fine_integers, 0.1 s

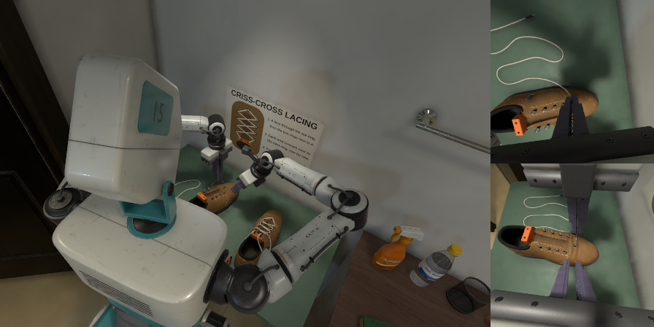R 488 -41 119, 7 47 -88, 94 -33 -10, 14. L 522 56 108, -2 -7 -100, 95 -31 0, 3. Base. Camera -180 -269 924, 70 21 -68, 37 -92 9
48785,-4076,11899,-22584,-15514,-4784,1357,52169,5624,10821,25098,18183,-850,334,0,0,0

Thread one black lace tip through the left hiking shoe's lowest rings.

48785,-4084,11894,-22585,-15513,-4784,957,52172,5638,10519,25027,18130,-986,0,-4,0,-1
